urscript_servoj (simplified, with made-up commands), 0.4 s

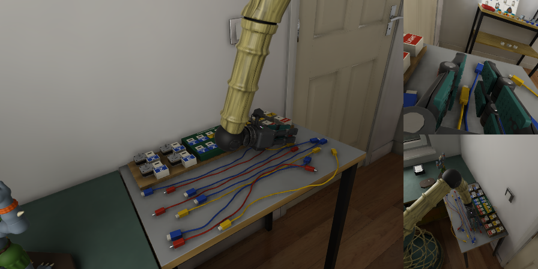R joints 115 -12 13 99 -61 -89 -10, 640 -224 771, -19 -95 -24, -98 20 0, 24. Torso joints 552. Base. Camera 182 390 1174, 76 -46 -46, -56 -82 -11
servoj([2.0005, -0.2147, 0.2283, 1.7266, -1.0728, -1.5555, -0.1786])
rq_move(200)
set_torso([0.552])
set_base([0.000, 0.000, 0.0000])

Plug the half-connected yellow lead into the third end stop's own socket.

servoj([1.9645, -0.1702, 0.2671, 1.7237, -1.1271, -1.5926, -0.1402])
set_base([0.000, 0.000, -0.0004])
